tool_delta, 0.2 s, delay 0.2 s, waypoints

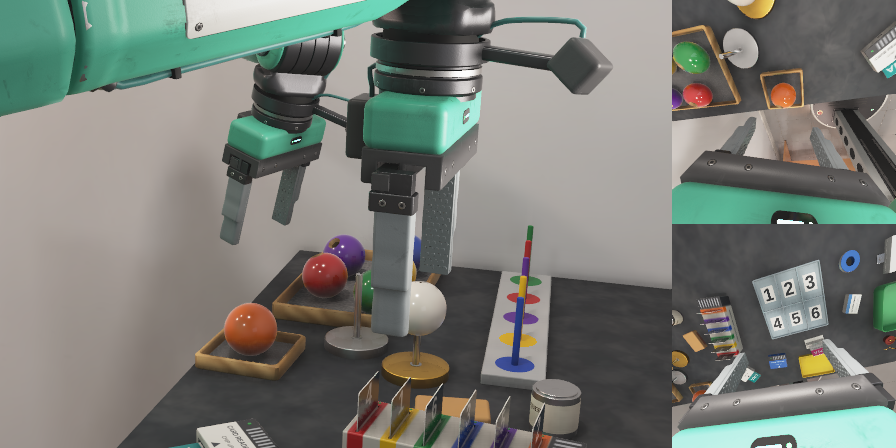R 57 211 613, 0 100 0, -30 0 -95, 110. L -74 311 1086, -20 97 16, -56 2 -83, 80. Camera 480, 1 28 96, 100 -4 0

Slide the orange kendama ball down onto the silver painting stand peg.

R500500500500500500500 L526496566504481523500
